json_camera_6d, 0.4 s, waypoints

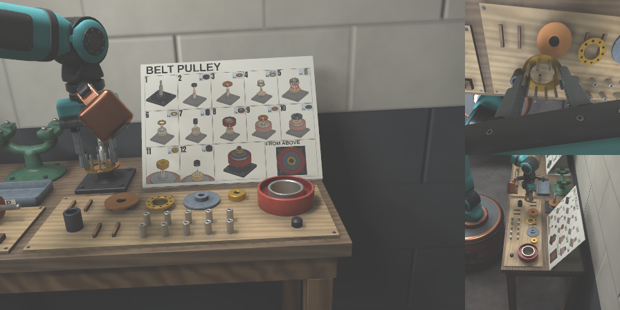R -263 6 843, 6 93 35, 95 -16 28, 48. Camera 418, -5 -93 -36
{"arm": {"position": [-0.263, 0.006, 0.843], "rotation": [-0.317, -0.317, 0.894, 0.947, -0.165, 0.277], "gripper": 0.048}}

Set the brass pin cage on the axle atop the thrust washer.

{"arm": {"position": [-0.307, -0.080, 0.962], "rotation": [-0.322, -0.322, 0.890, 0.945, -0.162, 0.283], "gripper": 0.038}}
